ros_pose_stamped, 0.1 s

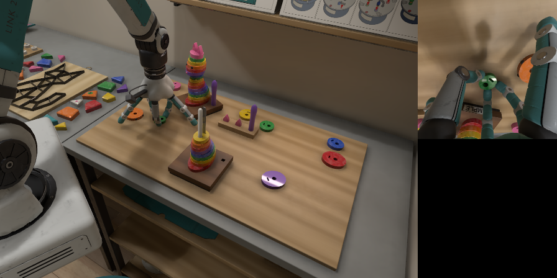R 453 280 27, 0 1 -100, 56 83 1, 31, tips 0 -22 147, 110 -36 131, 15 19 147, -14 20 147, -110 -36 131. Base. Camera 157 -409 570, 44 62 -65, 83 -56 3
pose: {position: {x: 0.4529, y: 0.2799, z: 0.0271}, orientation: {x: -0.295, y: -0.955, z: -0.003, w: 0.001}}
gripper: {position: 0.0309}
thumb: {thumb_x: 0.0000, thumb_y: -0.0216, thumb_z: 0.1466}
index: {index_x: 0.1100, index_y: -0.0356, index_z: 0.1315}
middle: {middle_x: 0.0147, middle_y: 0.0191, middle_z: 0.1471}
ring: {ring_x: -0.0143, ring_y: 0.0200, ring_z: 0.1468}
little: {little_x: -0.1100, little_y: -0.0356, little_z: 0.1315}
base: {forward: 0.0000, left: 0.0000, turn_left: 0.000}

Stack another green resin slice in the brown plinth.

pose: {position: {x: 0.4531, y: 0.2780, z: 0.0260}, orientation: {x: -0.295, y: -0.956, z: 0.000, w: 0.001}}
gripper: {position: 0.0156}
thumb: {thumb_x: 0.0000, thumb_y: -0.0117, thumb_z: 0.1422}
index: {index_x: 0.1040, index_y: -0.0336, index_z: 0.1365}
middle: {middle_x: 0.0078, middle_y: 0.0104, middle_z: 0.1416}
ring: {ring_x: -0.0085, ring_y: 0.0117, ring_z: 0.1430}
little: {little_x: -0.1040, little_y: -0.0336, little_z: 0.1365}
